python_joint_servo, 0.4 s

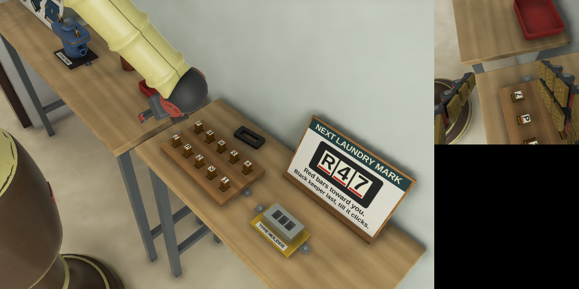R joints 25 22 22 102 45 62 30, 526 -39 168, 2 68 -74, 100 3 6, 86. Torso joints 286. Camera 330 -718 801, 31 60 -74, 89 -46 0
arm.servo_j([0.437, 0.387, 0.384, 1.782, 0.785, 1.083, 0.520])
arm.gripper.move(0.086)
torso.move(0.286)

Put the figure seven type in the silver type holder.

arm.servo_j([0.378, 0.628, 0.364, 1.560, 0.657, 1.156, 0.501])
arm.gripper.move(0.028)
